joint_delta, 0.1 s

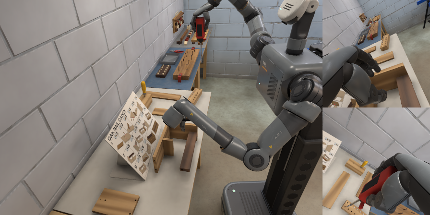R joints 105 118 -59 112 -80 99 -140, 392 -337 564, 0 0 -100, 94 -34 0, 35, tips 17 22 123, 26 74 124, 6 73 125, -15 70 121. L joints 33 19 -15 99 79 -95 -41, 521 24 198, -17 -23 -96, 0 97 -24, 40, tips 17 -18 123, 26 -75 125, 6 -75 124, -15 -76 121. Torso joints 759. Base. Camera 560 871 892, 6 -82 -57, -100 -2 -8

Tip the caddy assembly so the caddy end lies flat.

R501499501499500502500485t507550475i500480495m500474488r498494499 L533473431476466515456501t500500500i500500500m500500500r500500500 B500500500
